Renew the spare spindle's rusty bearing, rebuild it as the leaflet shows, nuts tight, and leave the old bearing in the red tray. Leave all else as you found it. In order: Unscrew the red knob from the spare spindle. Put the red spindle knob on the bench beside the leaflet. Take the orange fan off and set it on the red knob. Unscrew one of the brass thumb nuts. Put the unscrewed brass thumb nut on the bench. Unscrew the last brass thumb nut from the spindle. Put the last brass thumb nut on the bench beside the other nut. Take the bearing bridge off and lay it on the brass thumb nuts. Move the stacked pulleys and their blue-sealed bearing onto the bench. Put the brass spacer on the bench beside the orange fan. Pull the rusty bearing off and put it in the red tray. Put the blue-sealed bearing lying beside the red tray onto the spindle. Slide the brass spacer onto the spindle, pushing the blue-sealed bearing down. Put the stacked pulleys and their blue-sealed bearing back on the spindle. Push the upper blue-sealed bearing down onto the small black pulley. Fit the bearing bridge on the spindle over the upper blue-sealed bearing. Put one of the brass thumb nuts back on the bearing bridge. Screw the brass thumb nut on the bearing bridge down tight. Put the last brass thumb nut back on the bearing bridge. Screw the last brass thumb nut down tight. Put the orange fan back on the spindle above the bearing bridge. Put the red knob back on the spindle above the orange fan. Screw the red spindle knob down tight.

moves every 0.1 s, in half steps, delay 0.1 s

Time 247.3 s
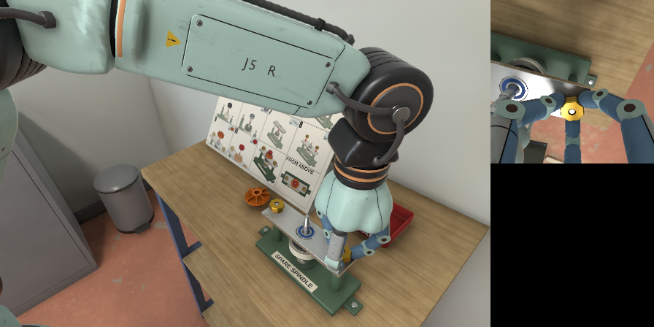C536 R531592317499600500532500405020t500482646i517506646m485511646e449505308

R500496498498566498500t500514493i479497490m515485490
R500496498498564500500
R502498498500548500500i477499489m513482489
R500498498500532500500
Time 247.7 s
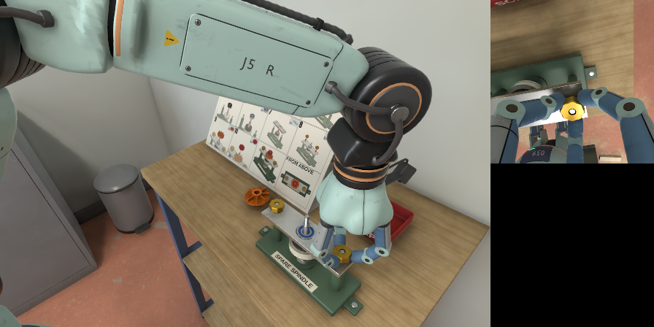C536 R531592317500600500486500401021t500482646i518505646m487513646e448505308

R500496498500524500500i477501489m511479489
R500498500500522500500
R500498500500524500500
R500500500500496500500i480497491m510478490
